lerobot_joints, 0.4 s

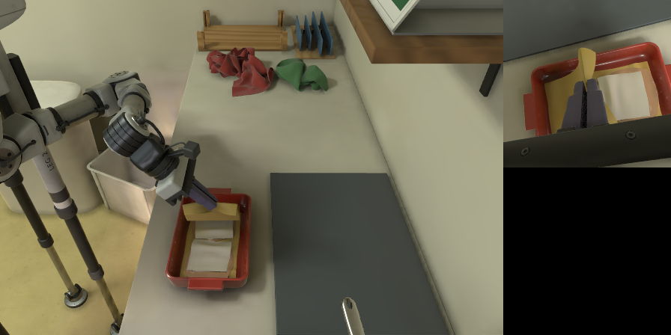R joints -93 85 74 137 119 93 -71, 646 214 1006, 54 34 -77, 53 -85 0, 3. Torso joints 623. Base. Camera 1047 -235 1604, -42 64 -65, 84 55 0
{"j1.pos": -92.6, "j2.pos": 85.4, "j3.pos": 73.7, "j4.pos": 137.4, "j5.pos": 119.2, "j6.pos": 93.3, "j7.pos": -71.0, "grip.pos": 3, "t1.pos": 622.8, "forward.pos": 0.0, "left.pos": 0.0, "turn_left.pos": 0.0}

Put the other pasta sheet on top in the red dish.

{"j1.pos": -84.4, "j2.pos": 83.6, "j3.pos": 81.9, "j4.pos": 137.0, "j5.pos": 127.6, "j6.pos": 94.3, "j7.pos": -79.1, "grip.pos": 1, "t1.pos": 622.8, "forward.pos": -0.1, "left.pos": 0.1, "turn_left.pos": 0.0}
